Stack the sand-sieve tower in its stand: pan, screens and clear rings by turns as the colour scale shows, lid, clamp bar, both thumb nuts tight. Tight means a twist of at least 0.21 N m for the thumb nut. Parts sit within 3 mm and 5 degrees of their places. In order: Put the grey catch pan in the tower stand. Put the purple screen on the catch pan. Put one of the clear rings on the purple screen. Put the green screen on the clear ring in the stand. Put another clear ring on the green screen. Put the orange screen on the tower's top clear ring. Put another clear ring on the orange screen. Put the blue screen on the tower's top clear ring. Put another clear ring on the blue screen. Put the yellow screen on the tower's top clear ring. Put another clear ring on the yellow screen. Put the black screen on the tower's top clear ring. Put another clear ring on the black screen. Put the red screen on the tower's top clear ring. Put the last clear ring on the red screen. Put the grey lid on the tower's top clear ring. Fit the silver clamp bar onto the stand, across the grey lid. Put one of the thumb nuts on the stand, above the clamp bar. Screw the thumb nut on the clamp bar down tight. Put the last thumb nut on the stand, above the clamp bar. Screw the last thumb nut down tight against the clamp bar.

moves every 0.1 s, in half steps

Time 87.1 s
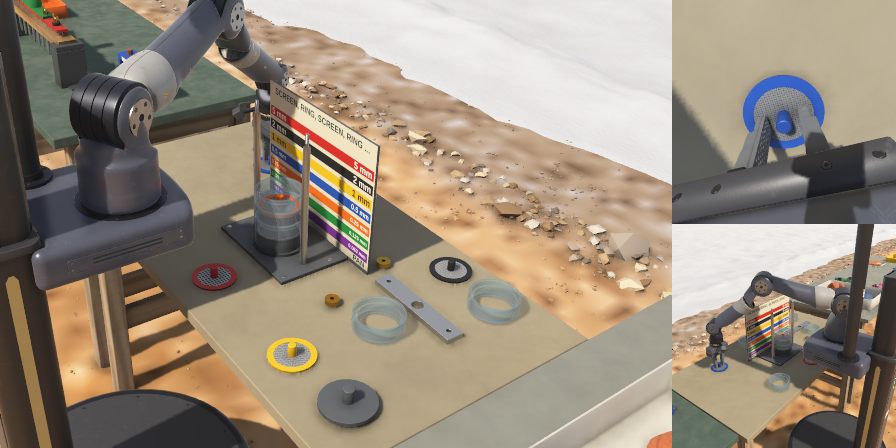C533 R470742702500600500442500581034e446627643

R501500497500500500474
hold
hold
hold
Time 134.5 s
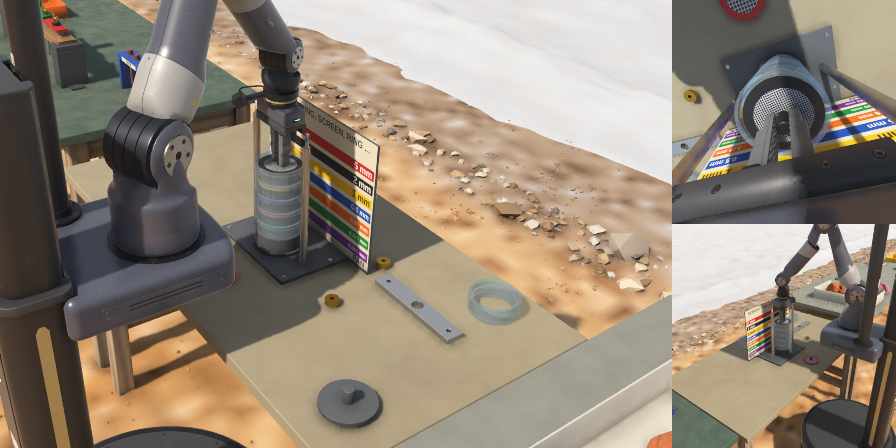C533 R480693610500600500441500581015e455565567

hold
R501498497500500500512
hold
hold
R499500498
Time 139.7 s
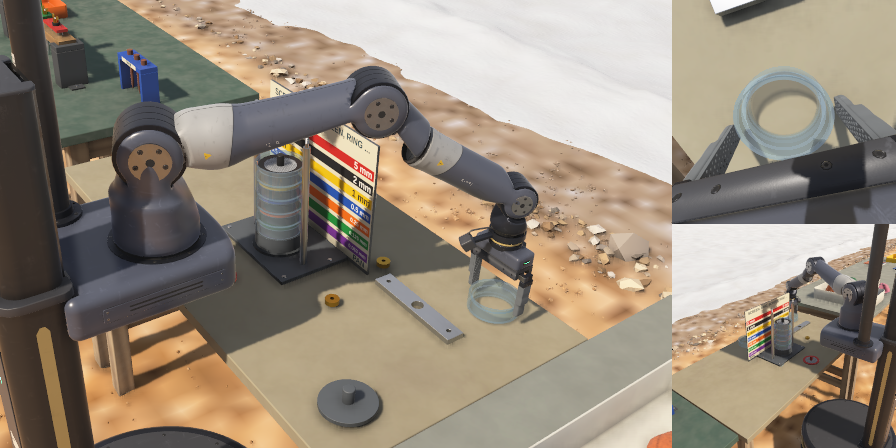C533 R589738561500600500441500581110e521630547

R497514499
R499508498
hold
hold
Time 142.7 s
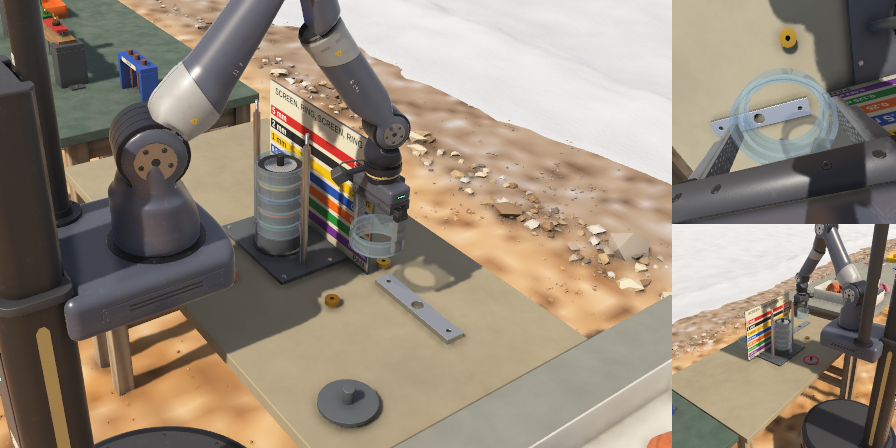C533 R526706565500600500442500581102e488575550

R397458510
R398458512
R398458512
R399458514
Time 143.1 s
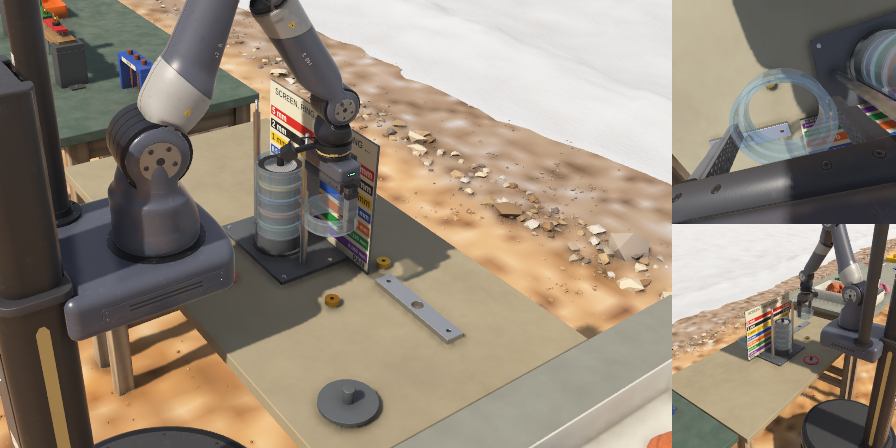C533 R503697568501600500442500581102e471565549

R401458517
R402456523501502502500
R405454536
R414454551
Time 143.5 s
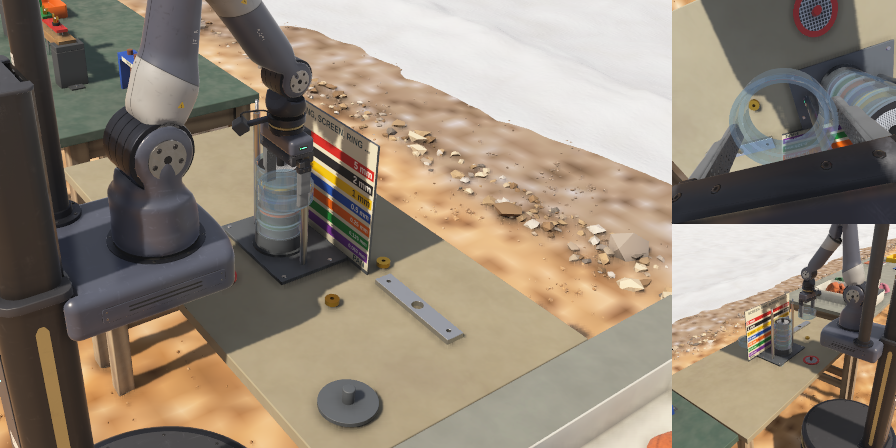C533 R482688574501600500443500582102e452557545

R430454570
R448454584
R473460595
R494468604
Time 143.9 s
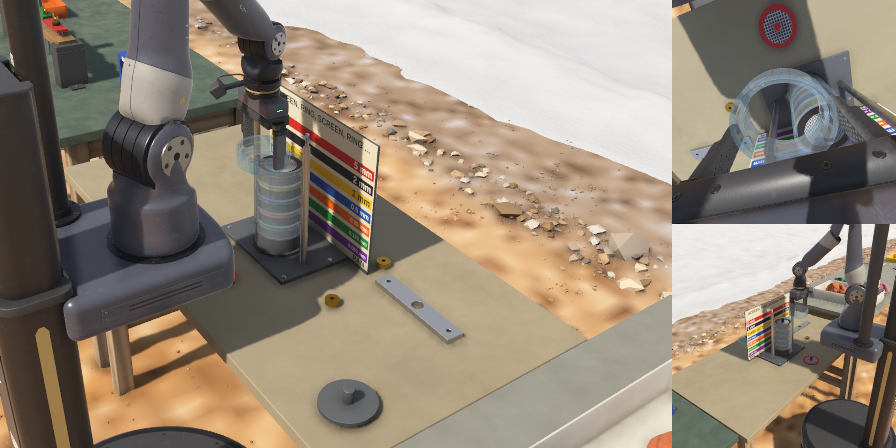C533 R473679592501600500443500582102e443556545

R515486596
R527502584
R534514561503498501500
R531518537
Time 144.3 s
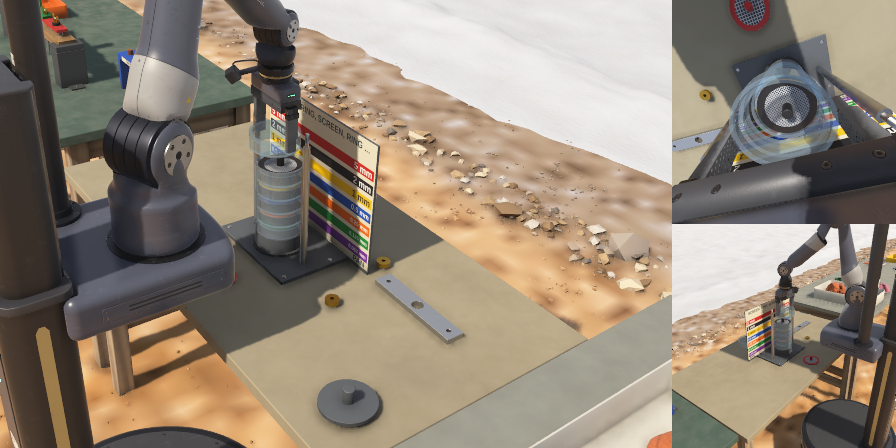C533 R478680608500600500442500581102e449559556

R519512517500498500500
hold
hold
hold
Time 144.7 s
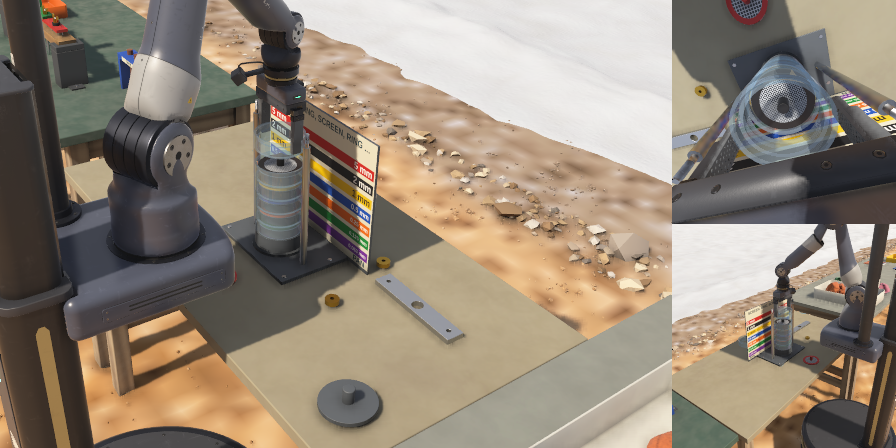C533 R480681610500600500441500581102e451561560

hold
hold
R502500496
hold
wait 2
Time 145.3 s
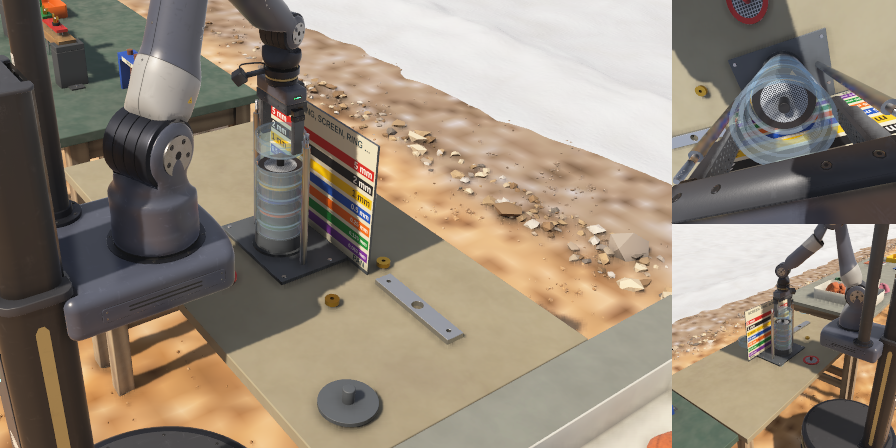C533 R480681609500600500441500581102e451561560

R501508497
R501520497
R501526497
R501526497
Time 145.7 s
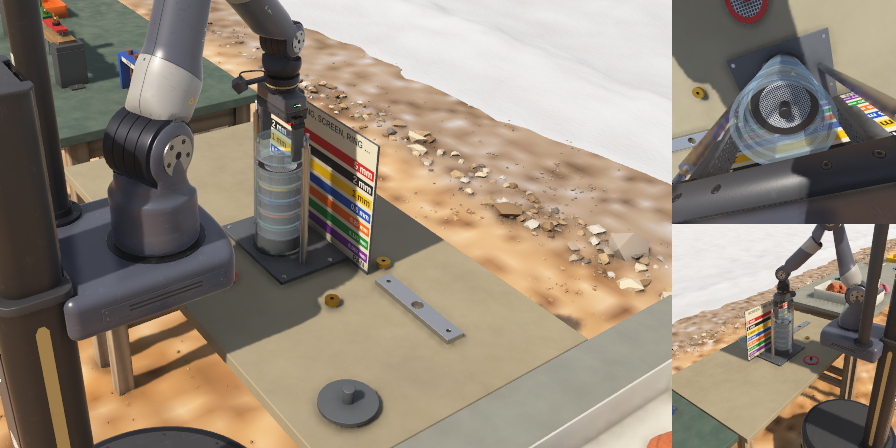C533 R480686609500600500441500581102e452562562

R499522498
R499516498
R500508500
R501504497
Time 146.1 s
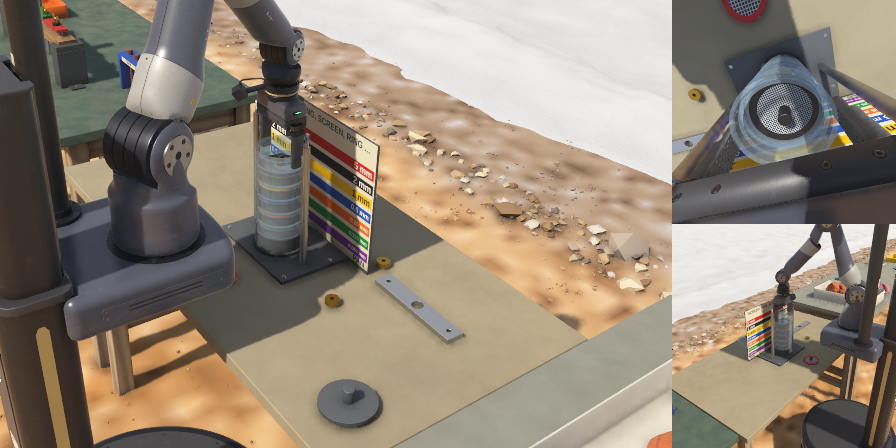C533 R480689609500600500441500581102e454563565

hold
hold
hold
R500500500500500500510
hold
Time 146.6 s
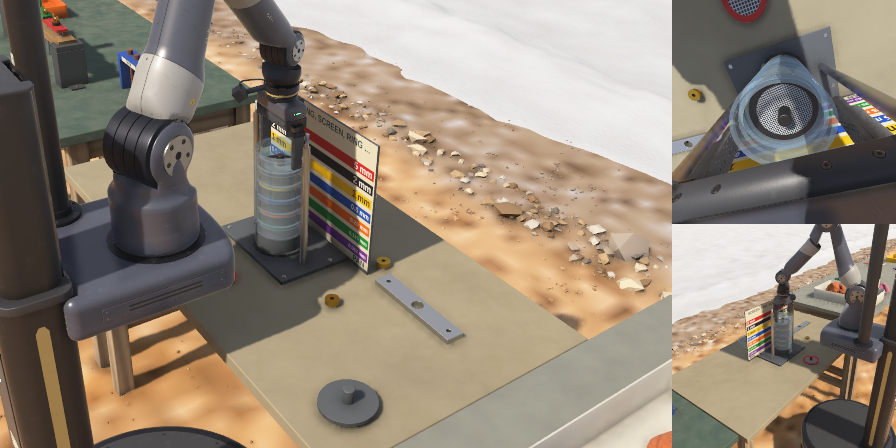C533 R480690609500600500441500581109e454564565

hold
R501498497
R496484493
R486462488
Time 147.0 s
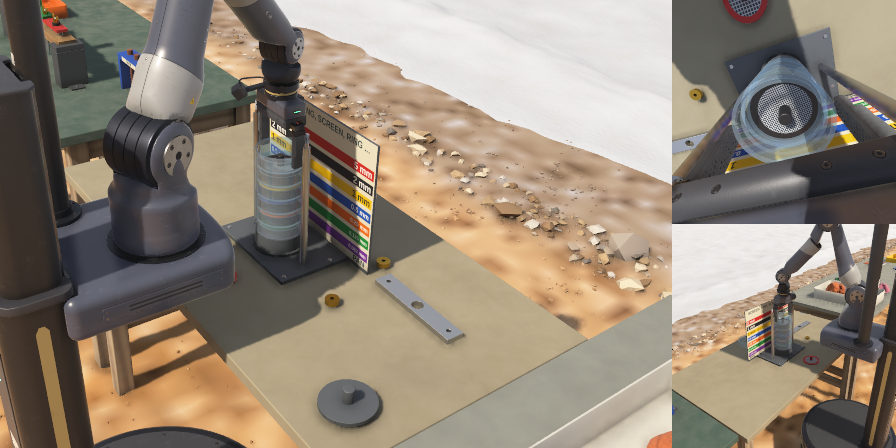C533 R480687609500600500441500581110e454563564

R471460478502500499460
R457482467500500500460
R456516466500500500460
R462548471500500500460
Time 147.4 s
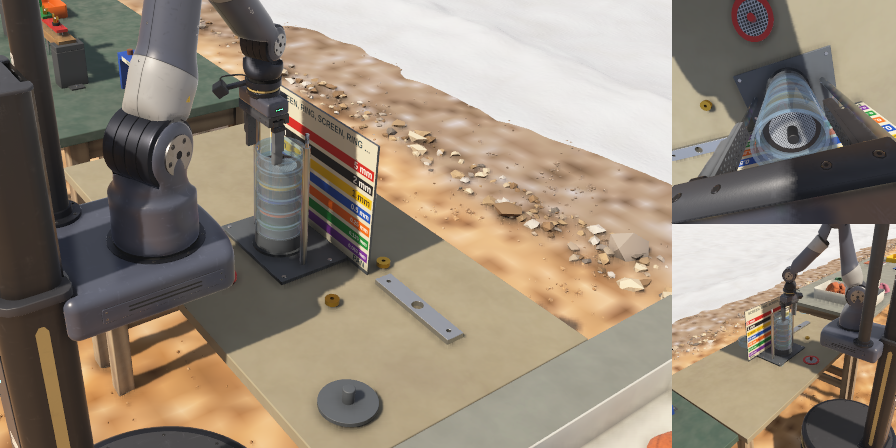C533 R471687602501600501441500581083e448559557

R474560480500500500460
R486556488500500500460
R494538494500500500465
R498516497
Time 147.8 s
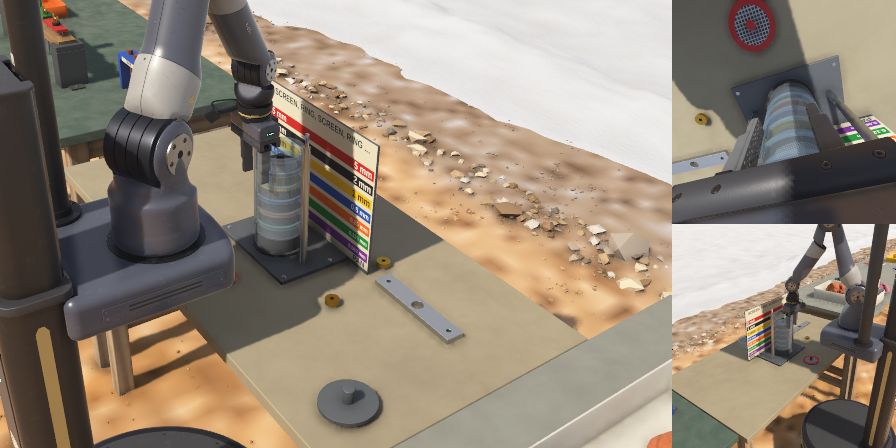C533 R468697600501600500441500581047e451563565

hold
hold
hold
B497498500
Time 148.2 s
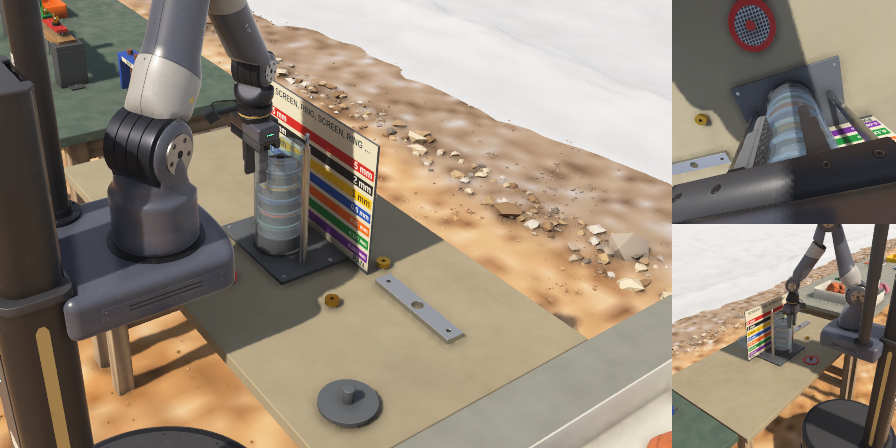C533 R468697600501600500441500581034e451563565

B489491500
B478480500
B467470500
B461465501
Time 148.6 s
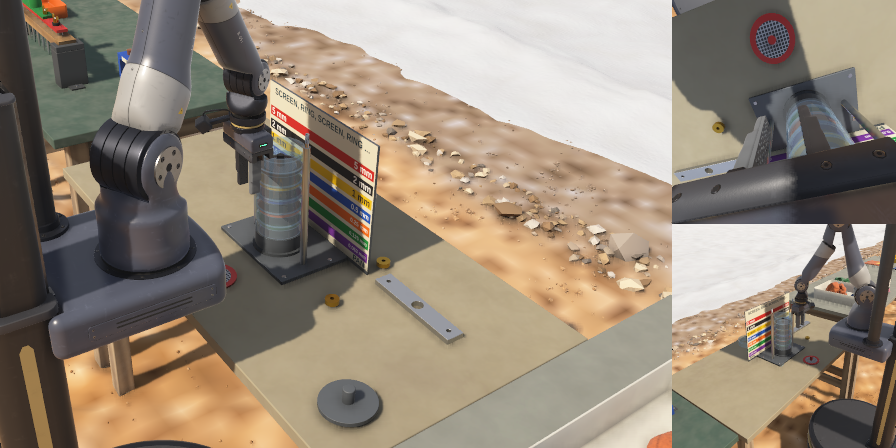C533 R465697586500600500441500581034e448563554

R499500498 B458463501
B460464500
B465469500
B473476501
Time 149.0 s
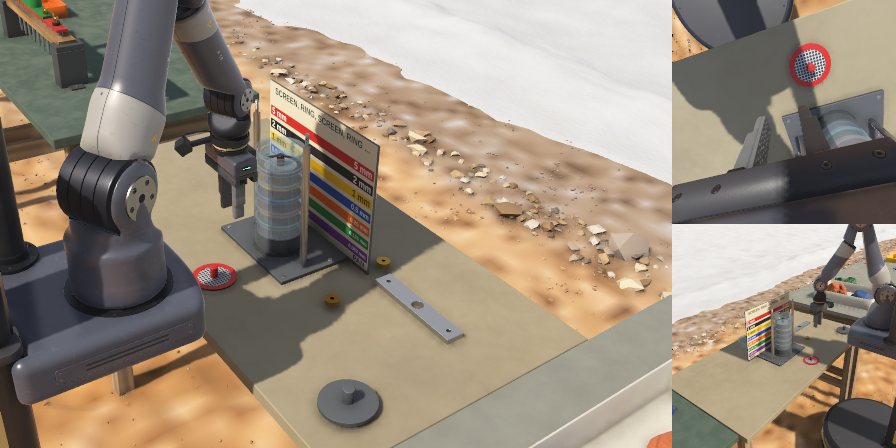C533 R460697564501600500441500581034e443563532

B483486501
hold
hold
hold
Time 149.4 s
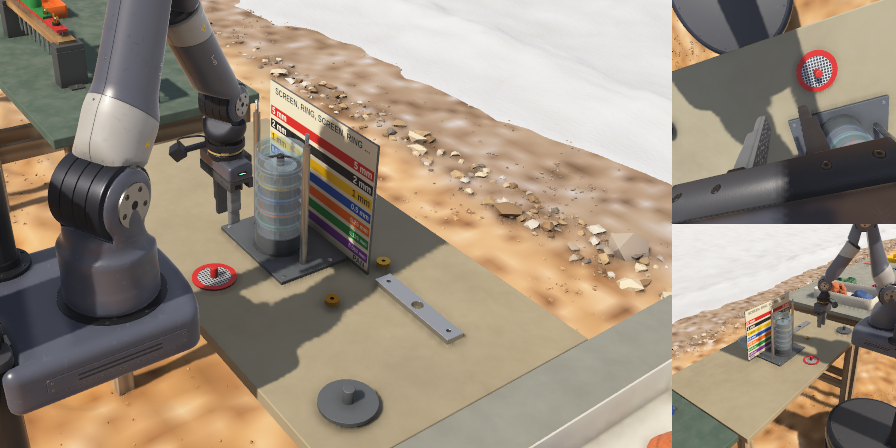C533 R459697562501600500441500581034e441563526

hold
hold
R493522509
R488546519
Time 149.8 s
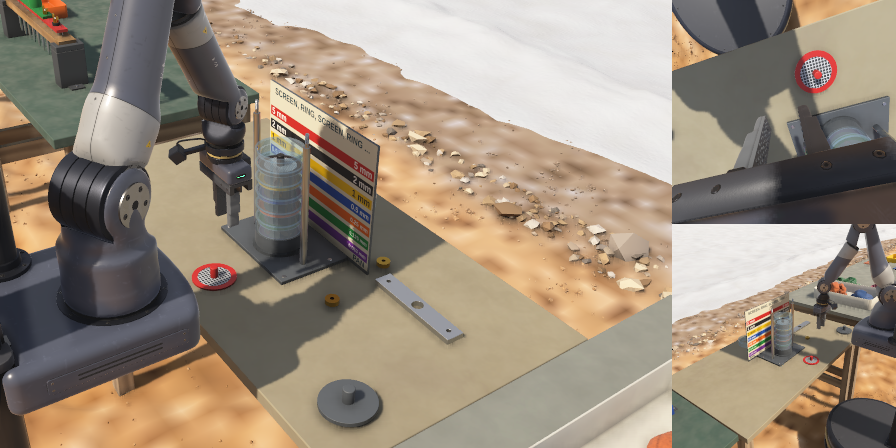C533 R458700563501600500441500581034e442564529

R482564529
R478574534
R478580537
R479580536
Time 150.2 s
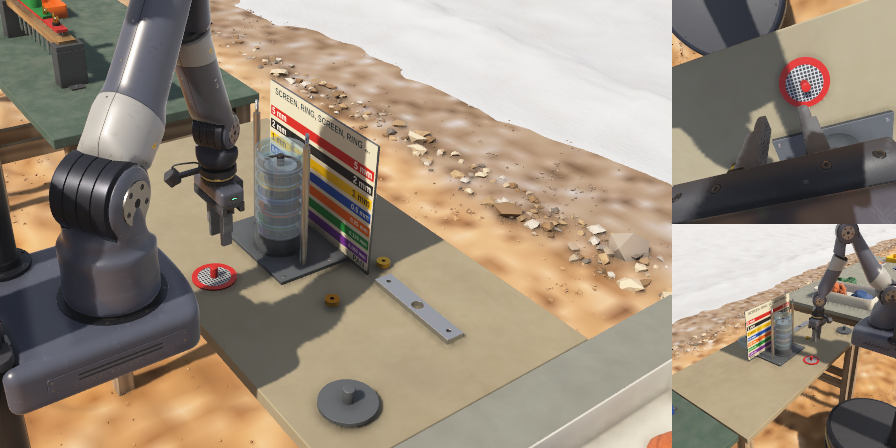C533 R453717571501600500441501581034e445575545

R480574533
R481564527
R484552521
R489538516501502502500
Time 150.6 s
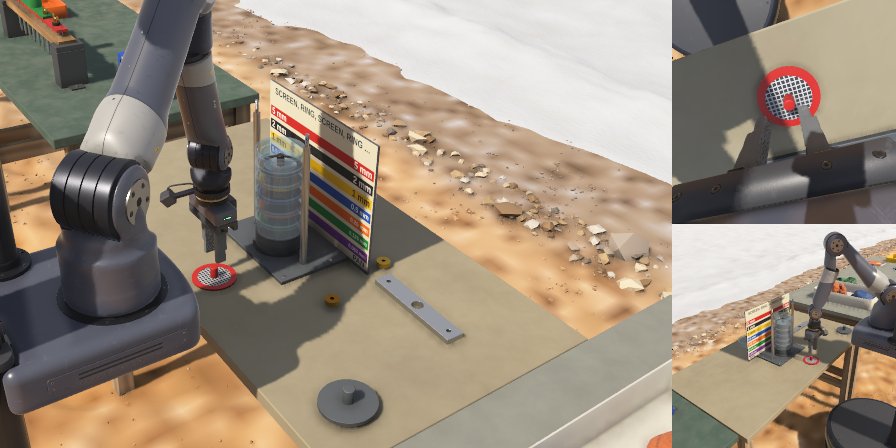C533 R449730576501600500441500581034e445588558

R495520508
hold
hold
R499498498
R499500498
